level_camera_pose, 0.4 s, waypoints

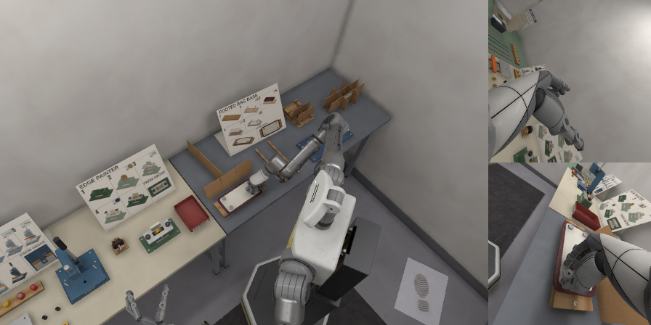R 140 1691 919, 1 100 2, -93 1 -37, 25, tips 15 30 134, 25 71 136, 7 71 135, -11 44 68. L -272 1247 280, -19 -17 97, 98 -2 19, 104, tips 9 10 133, 25 -112 135, 7 -113 135, -11 -113 131. Base. Camera 1735, 4 84 54, 100 -4 0
R535923480501600502407501463025t500500500i500500500m500500500r500500500 L432812320481483597598498519104t500500500i500500500m500500500r500500500 B500500500

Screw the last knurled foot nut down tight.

R535922480500600500440500420025m500501500r500500502
